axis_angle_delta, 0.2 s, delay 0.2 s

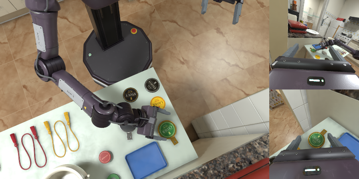R 638 -88 827, 53 59 -61, 75 -67 0, 95. L 418 245 1058, 72 -69 -7, -67 -71 20, 110. Camera 640 -230 1713, -22 13 -97, 51 86 0

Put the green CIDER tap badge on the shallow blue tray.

right position: 0.2 0.3 -0.8; rotation: 0.48 -0.43 -0.77 0.2
left position: 0.0 0.0 0.0; rotation: 0.28 -0.92 -0.27 0.1
